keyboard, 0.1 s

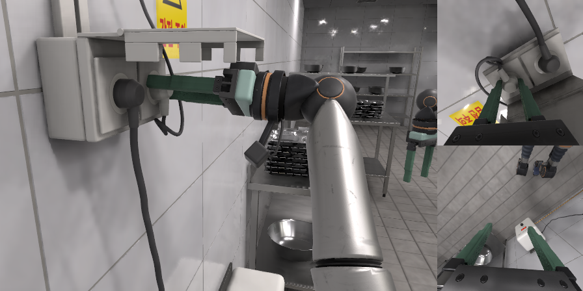R 605 342 926, 0 100 0, -87 0 -49, 80. L -80 43 473, -95 -4 30, -25 -43 -87, 34. Camera 1494, 0 26 96, 100 -1 0

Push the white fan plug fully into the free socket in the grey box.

L> d3 s1 x34
